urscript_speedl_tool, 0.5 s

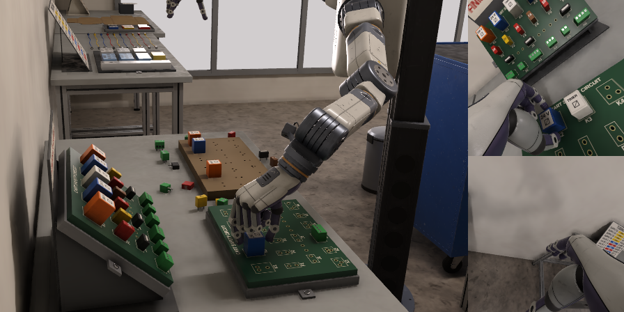R -144 227 1930, 0 100 0, -99 0 17, 96, tips 15 -12 123, 21 106 124, 4 106 125, -13 107 122, -28 104 102. L 55 496 932, -1 100 0, 96 1 28, 26, tips 15 -18 125, 15 -75 126, 6 -44 69, -10 -41 61, -22 -40 55. Base. Camera 554, 1 35 94, 100 -4 0

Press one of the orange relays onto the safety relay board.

speedl(in_tool([0.000, 0.000, 0.000, 0.00, 0.00, 0.00]), a=5) # right
rq_move(0) # right
set_thumb([0.000, 0.000, 0.000]) # right
set_index([0.000, 0.000, 0.000]) # right
set_middle([0.000, 0.000, 0.000]) # right
set_ring([0.000, 0.000, 0.000]) # right
set_little([0.000, 0.000, 0.000]) # right
speedl(in_tool([0.090, 0.004, -0.071, -0.01, -0.09, 0.02]), a=5) # left
rq_move(187) # left
set_thumb([0.000, 0.000, 0.000]) # left
set_index([0.000, 0.000, 0.000]) # left
set_middle([0.000, 0.002, 0.005]) # left
set_ring([0.000, 0.001, 0.003]) # left
set_little([-0.001, 0.000, 0.007]) # left
set_base([0.000, 0.000, 0.000])
